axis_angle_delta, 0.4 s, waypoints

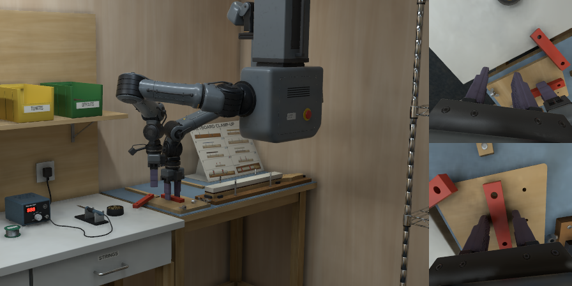R 474 123 930, 0 0 -100, -1 -100 0, 42. L 404 282 1026, 1 0 -100, 77 -64 1, 42. Base. Camera -1492 1838 1588, 70 -70 -16, -71 -71 1

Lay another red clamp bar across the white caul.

right position: 0.0 0.0 0.0; gripper: 0.2
left position: 0.0 0.0 0.0
base: 0.0 0.0 0.0
